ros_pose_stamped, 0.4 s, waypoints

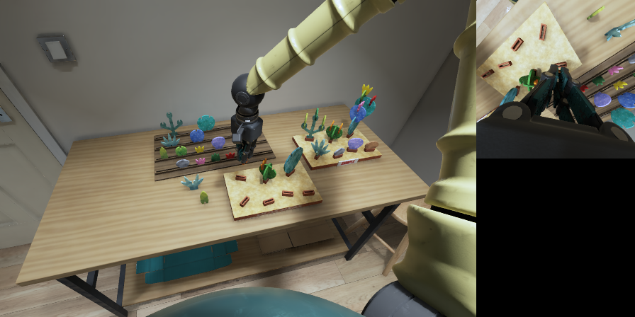R 631 -229 170, 1 1 -100, 86 51 1, 4. Base. Camera 127 -27 701, 66 -23 -71, -33 -94 0
pose: {position: {x: 0.6313, y: -0.2293, z: 0.1703}, orientation: {x: 0.493, y: 0.870, z: 0.006, w: 0.004}}
gripper: {position: 0.0045}
base: {forward: 0.0000, left: 0.0000, turn_left: 0.000}

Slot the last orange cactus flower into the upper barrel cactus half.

pose: {position: {x: 0.5909, y: -0.2968, z: 0.1670}, orientation: {x: 0.438, y: 0.899, z: 0.002, w: 0.002}}
gripper: {position: 0.0003}
base: {forward: 0.0001, left: 0.0000, turn_left: 0.000}
